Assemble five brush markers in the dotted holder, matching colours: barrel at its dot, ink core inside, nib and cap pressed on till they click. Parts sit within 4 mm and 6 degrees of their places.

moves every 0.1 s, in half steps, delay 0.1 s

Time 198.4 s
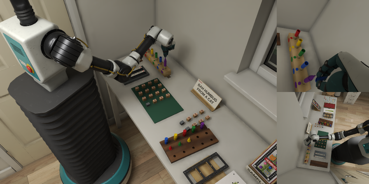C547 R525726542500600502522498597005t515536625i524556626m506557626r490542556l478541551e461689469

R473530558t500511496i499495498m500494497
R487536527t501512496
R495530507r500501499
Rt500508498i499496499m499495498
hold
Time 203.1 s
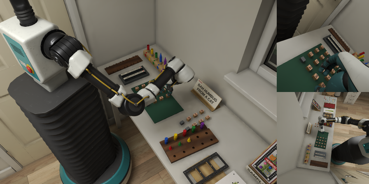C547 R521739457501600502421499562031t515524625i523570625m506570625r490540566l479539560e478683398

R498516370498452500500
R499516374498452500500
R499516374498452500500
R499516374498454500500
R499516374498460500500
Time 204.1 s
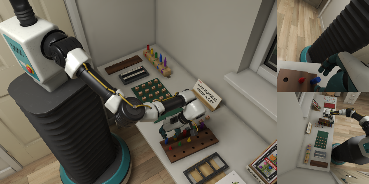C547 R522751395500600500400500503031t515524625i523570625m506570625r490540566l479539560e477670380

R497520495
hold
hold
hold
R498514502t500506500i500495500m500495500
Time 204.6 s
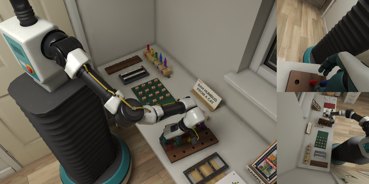C547 R522755392500600501400500502031t515524625i523570625m506570625r490540566l479539560e476673382

R501534504498500500500
R499546504i500495500m501495500
R499542504t500505500i500495500m501495500
R496524503t500504500i500495500m500495500
R496506503t500505500i500495500m500495500
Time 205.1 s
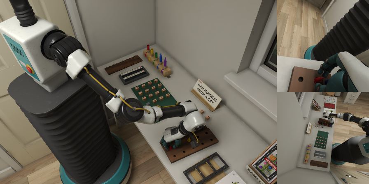C547 R522764393499600500400499502016t515531625i524563625m507562625r490540566l479539560e476682392

Rt500505500i500495500m500495500
R496496501t500505500i500495500m500495500
Rt500505500i500495500m500495500
Rt500503499i500499499m500499499
Rt501508497i499497498m500498498r500500499l500500499
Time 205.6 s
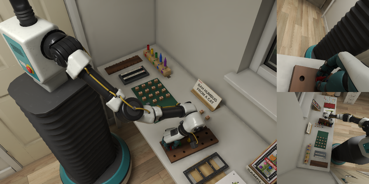C547 R522765393500600500400500502006t515535625i524557626m507557626r490540566l479539560e476682392

Rt501512495i499496498m499496497r500500497l500500497
Rt501512496i499494498m499495498l501500497
Rr500500497
Rt501510497m500495498r500500497l501501497
R496486501
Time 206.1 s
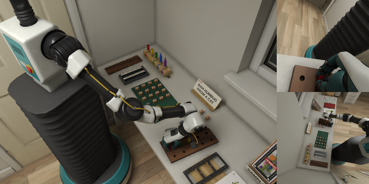C547 R522765393500600500400500502004t515538624i524558625m506556625r490540562l479539557e476682392

R496468503r500500497l500500498
R499446515500502500500r500501497l500500498
R497430537500506500500
R497430568500514500500
R497444598500524500500i498493498r500501498l500501498
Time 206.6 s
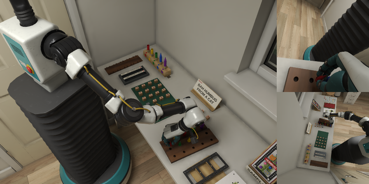C547 R522754397500600499400500504004t515538624i524558625m506556625r490541558l479540553e476674383

R499458616502532502500
R498466621502538502500
R498470621502542500500r499501499l500501499
R500472620502542500500
R500472622502542502500
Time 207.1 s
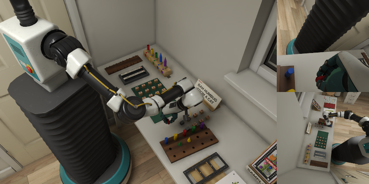C547 R522744429500600500407500538004t515537624i524557626m506556625r490542556l478541551e478676389

R499472625500544502500
R499472625500544500500
R499472625502544500500
R498472623502544500500
R498472623502544500500
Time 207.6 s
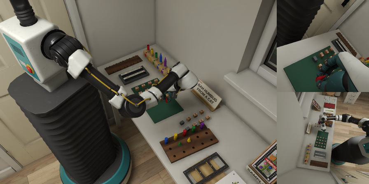C547 R523739458499600501426499567004t515537624i524557626m506556625r490542556l478541551e478685401

R499470625502546500500
R499470625502546500500
R499472625500542500500
R498472623500536500500
R499476615500528500500
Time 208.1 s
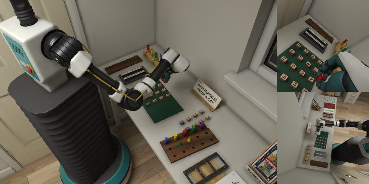C547 R523731493499600501459498591004t515537624i524557626m506556625r490542556l478541551e474694424

R499480604502518498500
R498490580502510498500
R498502549
R496506523
R497502507
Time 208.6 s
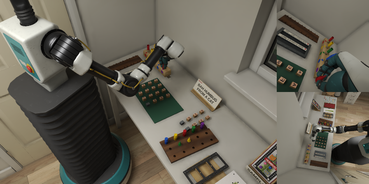C547 R523730511500600502468498595004t515537624i524557626m506556625r490542556l478541551e471695442

hold
hold
hold
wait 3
R496498499
hold
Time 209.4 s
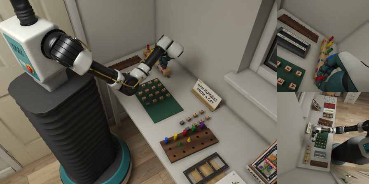C547 R523731511500600502467498594004t515537624i524557626m506556625r490542556l478541551e471695442

hold
hold
B501500505
B505500518
B509501536
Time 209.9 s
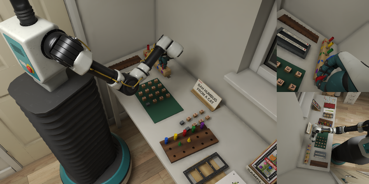C547 R522731514500600502465498594004t515537624i524557626m506556625r490542556l478541551e471695444

B513501551
R501500506498500500500 B515501557
B515502554
B512502545
B507501529
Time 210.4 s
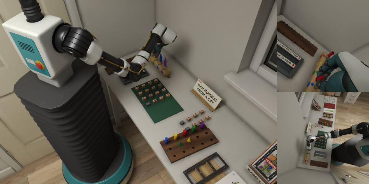C547 R512731547499600501448498585004t515537624i524557626m506556625r490542556l478541551e475695468

hold
hold
hold
Rt501510497i499492497m500497499r500501500
hold
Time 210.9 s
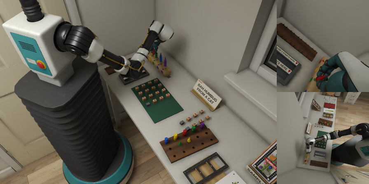C547 R510731548499600502446498584004t515537624i524557626m506556625r490542556l478541551e476695470

R497498505
hold
hold
hold
R493496516500502500500
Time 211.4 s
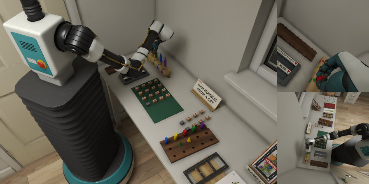C547 R510731549499600502446498584004t514537624i524557625m506556625r490543556l478541551e475695470

R489496537500506500500
R483496567500516500500
R479496588500528500500
R473496608502538500500
R470494614502544500500
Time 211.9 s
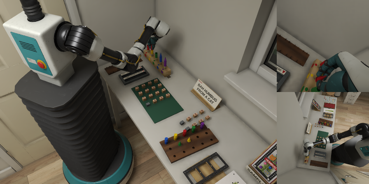C547 R506731567499600502462498593004t514537624i524557625m506556625r490543556l478541551e468692484

R473496608502540498500
R478500592502532498500
R484508562502518498500
R491512535
R494510511500502500500t503510497m500496498
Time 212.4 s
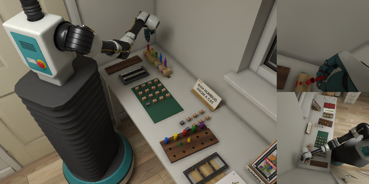C547 R502733587500600502484498599004t514537624i524557625m506556625r490543556l478541551e461684499

hold
hold
R498496498t502507498i498495498m500498499
hold
R498502500502500498500
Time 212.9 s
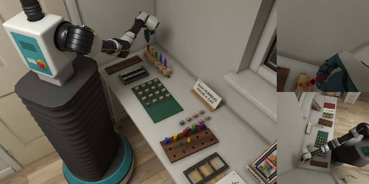C547 R502734587499600502484498599005t515537624i524557625m507556625r490543556l478541551e461683499

R498512502504500497500t501507498
R498522500505500497500
R498524500
R500522500
R498518500502500498500
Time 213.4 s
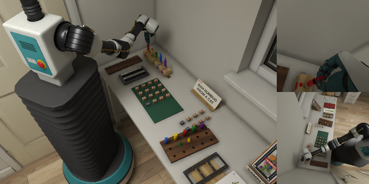C547 R502739588501600505484495599005t515537624i524557625m507556625r490543556l478541551e460684499

R498514498
R496512499
R498508498
R497512496
R495514495
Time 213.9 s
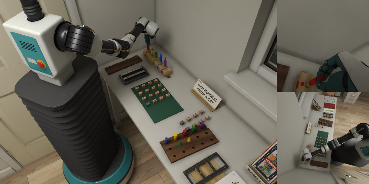C547 R502743588502600506484495599005t515537624i524557625m507556625r490543556l478541551e460684499

R495512495
Rt501509498i499494498
Rt501510497i499493498
Rm500497499
R497508495t501508497i499495498m500498499
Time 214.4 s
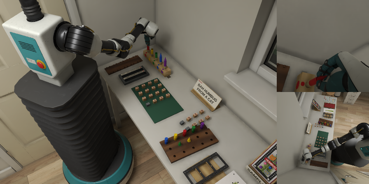C547 R502743588502600506484494599004t515537624i524557625m507556625r490543556l478541551e460684499

R497502496t500502499i499498499m500499500
R498496498t500499500i500501500m500501500
R496494501t500497500i500503500m500503500
R496490501t500495500i500505500m500505500
R496478499t500486500i500513500m500514500r500498503l500500503
R497464495t500489500i500510500m500512500r500497504l500499503
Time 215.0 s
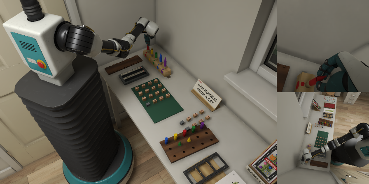C547 R502742588502600505484495599013t515533624i524561625m507560625r490543556l478541551e460684499

R501450484500498500500t500493500m500507500r500498506l501498506
R507444466500494500500l500499503
R513458434498484500500m500500501
R520480408498476500500r500500502l500500502
R525500391498468500500r500500502
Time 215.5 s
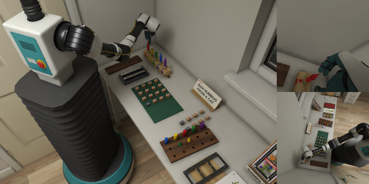C547 R504732579502600505477495597032t515523624i524570625m507570625r490540563l478540556e463691490

R526510385498464500500r500500502
R525514383498462500500r500500502l501500502
R525516383498460500500
R525516383498460500500
R527516382498462500500
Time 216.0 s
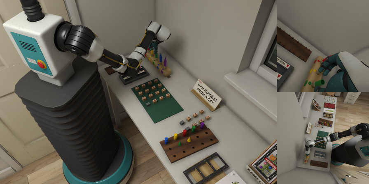C547 R512736547501600504445497583032t515523624i524570625m507570626r490540566l479540559e476696467

R528516384498462500500
R528514384498464500500
R523512393498472500500
R520512406498482500500
R513508432500490500500
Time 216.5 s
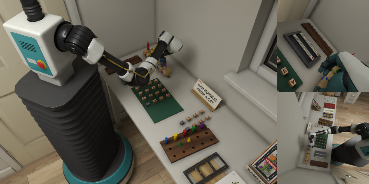C547 R518740519500600503425498566032t515523624i524570625m507570626r490540566l479540559e486692446

R509504455
R504500477
hold
hold
hold
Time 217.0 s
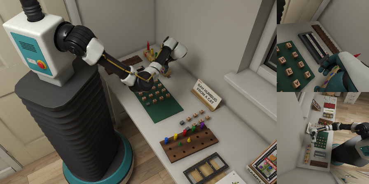C547 R520741513500600503423498564032t515523624i524570625m507570626r490540566l479540559e488690440

hold
B500500499
B498496489
B494491472
B490486456
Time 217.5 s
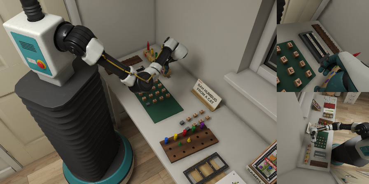C547 R523741507500600503426498567032t515523624i524570625m507570626r490540566l479540559e488690434

B489483447
B489483447
B491487458
B494492474
hold
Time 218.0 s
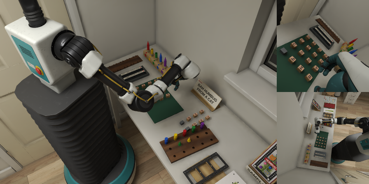C547 R533741474501600504439497579032t515523624i524570625m507570626r490540566l479540559e486690410

hold
hold
hold
hold
hold
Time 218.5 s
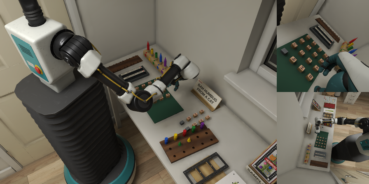C547 R533741476501600503438498579032t515523624i524570625m507570626r490540566l479540559e486690410

hold
hold
hold
R499500484
R500502461500498500500
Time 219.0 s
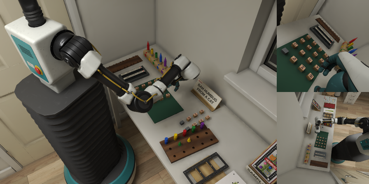C547 R533741473501600503438498579032t515523624i524570625m507570626r490540566l479540559e486690409

R500506431500490500500
R500508408500482500500
R500512390498472500500
R501512382498464498500
R502514379498460498500
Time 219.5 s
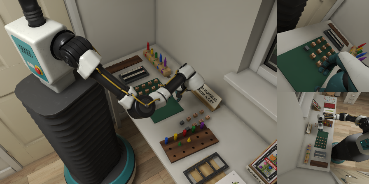C547 R533744451501600503425499566032t515523624i524570625m507570626r490540566l479540559e488681394

R502514379498458500500
R502514379498460500500
R502514377496460501500
R500512380496460501500
R501514384498462498500
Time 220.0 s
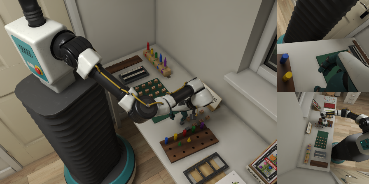C547 R534749419500600501406499535032t515523624i524570625m507570626r490540566l479540559e489674386

R501514392498470498500
R500516406498478500500
R499518435498488500500
R499518464
R497510486
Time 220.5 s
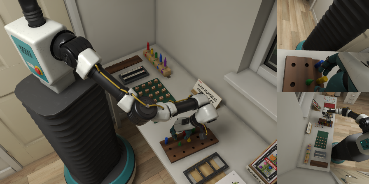C547 R535754398500600501402500519032t515523624i524570625m507570626r490540566l479540559e489673385

R496502499
hold
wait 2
R498496502
R499494504
hold
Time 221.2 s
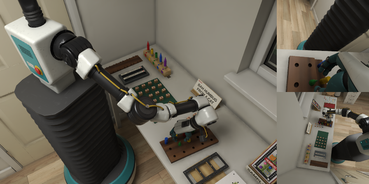C547 R535755398500600500402500519032t515523624i524570625m507570626r490540566l479540559e489674385

hold
hold
R498516498t500505500i500496500m500494500
R497536496
R496546501t500505500i500496500m500494500
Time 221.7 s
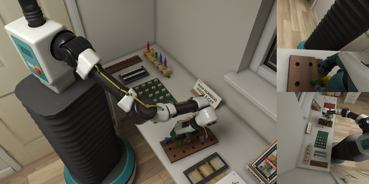C547 R535758397500600500402500519025t515527624i524567625m507566626r490540566l479540559e489677389

R496540503t500504500i500496500m500494500
R495526503t500504500i500496500m500494500
Rt500504500i500496500m500494499
Rt500504500i500496500m500494499
Rt500504500i500496500m500494500
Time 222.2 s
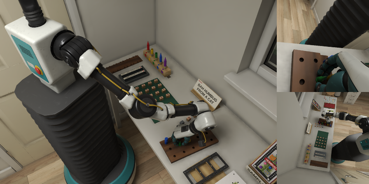C547 R535765398500600500402500519012t515533624i524561625m507557625r490540566l479540559e489681396

Rt500504500i500495500m499500500
Rt500499500i500495500
Rt500499500i500495500m500501499
Ri500495500
Rt500502500i499499500
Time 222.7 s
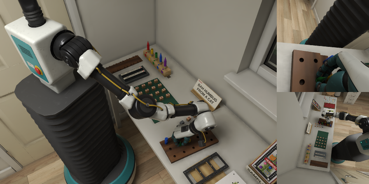C547 R535765398500600500402500519008t515533625i524555626m506557625r490540566l479540559e489681396

Rt500507498i499498499m500498499r500500499l500500499
Rr500500497l500500497
Ri499497498m500497499
Rt501506499i499496499m499496499r500500497
Rt501507498m499495498r500500497l501501498
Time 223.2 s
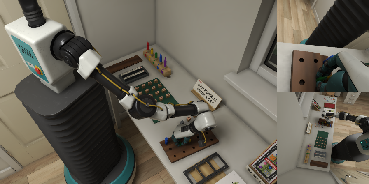C547 R535765398500600500402500519006t515535624i524555625m506557625r490540563l478540557e489681396

Rt501508498i499495499l501501498
Ri499495498r500500497l501501498
Rl500500498
Rt501508498r500501497l500500498
hold
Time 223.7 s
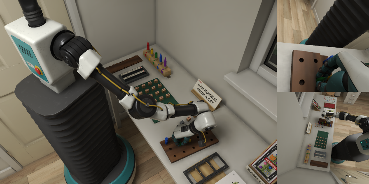C547 R535765398500600500402500519005t515535624i524554625m506556625r490540559l479541553e489681396

Rl500501498
hold
Ri499496499r500501499
R496494501
hold
hold
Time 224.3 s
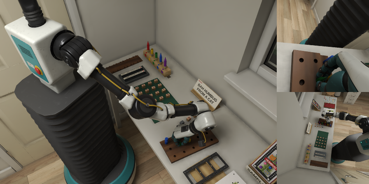C547 R535765398500600500402500519005t515535624i524554626m506556625r490542557l478542551e489681395

R496476501
R495458505
R494438522500502498500
R491432547500506500500i499496498m500496499r499501499
R486440580500510500500t501509497
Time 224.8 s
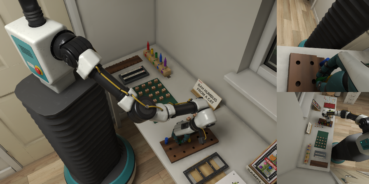C547 R534756400501600500402501520005t515535624i524554626m506556625r490542557l478542551e488674385

R483456607500516502500t501510497i499495498m500495498
R484470622502522502500t501511497
R484476626502528500500t501509497
R484478624502532500500t501508498m500496498
R482478624502534502500i499496499
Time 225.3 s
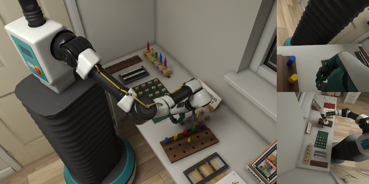C547 R531747428500600500407500537005t515535624i524554625m506556625r489543556l478542551e488677388

R484480622500536502500
R484480624500536500500
R484480622502536500500
R484480622502536500500
R482480624502536500500
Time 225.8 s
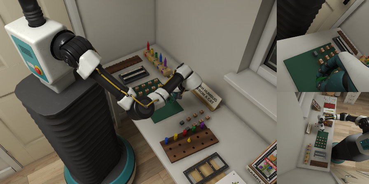C547 R527743460500600501423499564005t515535625i524554626m506556625r489543556l478542551e486687400

R484478622502534500500
R484478622500536500500
R484478622500536500500
R482480624502536500500
R482480624502534500500
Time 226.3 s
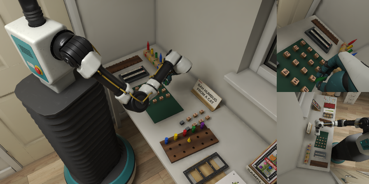C547 R523738491499600501447499585005t515535625i524554626m506556625r489543556l478542551e479698423

R482480622502534500500
R484478622500536500500t501510497i499495498m500495498
R483478620500536500500t501512496m500494497
R484478622502536498500
R482478622502534498500
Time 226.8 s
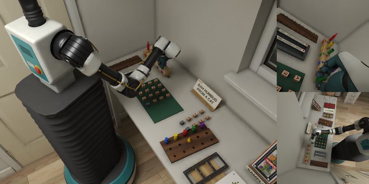C547 R520734523499600502476498597004t515536624i524554625m507556625r489543556l478542551e469699451

R481478620502530498500
R483480620500526498500
R483482620500520500500
R485490609502514500500
R487502588502508498500
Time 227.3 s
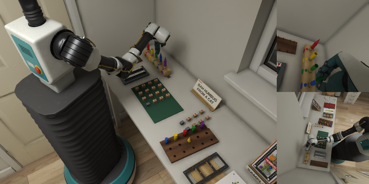C547 R516729557499600502500498600004t515536624i524554625m507556625r489543556l478542551e463688476

R491516555
R495522526
R499518504
Rt501507498i499496499m499495498
hold
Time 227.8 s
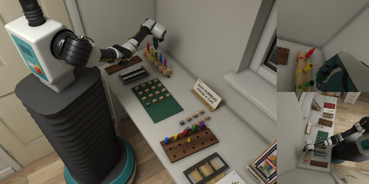C547 R515733564500600502501498600004t515536624i524554626m507556625r489543556l478542551e463682481

hold
hold
hold
R498498498
hold
R498498498
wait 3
